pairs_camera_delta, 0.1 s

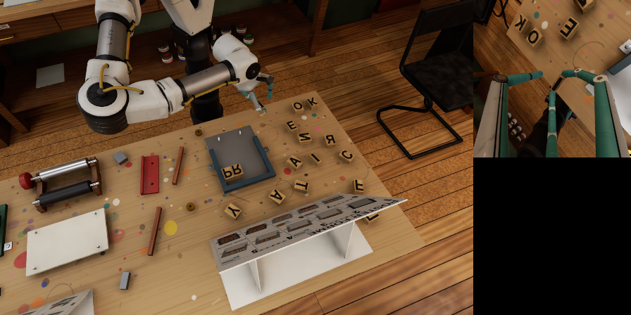R 95 -199 1045, 38 30 87, -75 65 11, 47, tips 0 -29 199, 26 15 200, -26 15 200. Base. Camera 839, -3 -54 -84

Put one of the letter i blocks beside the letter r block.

position x=+0 y=+0 z=+0 grip=-15 thumb thumb_x=+0 thumb_y=+0 thumb_z=+0 index index_x=-4 index_y=-1 index_z=-1 middle middle_x=+3 middle_y=-1 middle_z=-1
